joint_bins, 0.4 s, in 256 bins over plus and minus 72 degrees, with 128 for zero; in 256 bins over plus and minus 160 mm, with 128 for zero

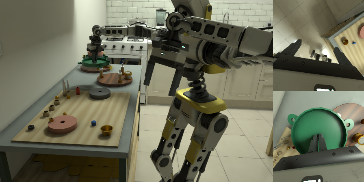R joints 58 93 -58 83 -99 84 61, 354 -628 182, 8 -19 -98, -94 -35 -1, 7. L joints 130 67 -107 123 97 -91 -114, 396 280 311, 30 6 -95, 21 -98 0, 110. Torso joints 444. Base. Camera 776 880 575, -41 -83 -37, -90 44 2

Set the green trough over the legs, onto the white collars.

132 153 105 143 140 109 121 0 128 128 128 128 128 128 128 255 128 128 128 128
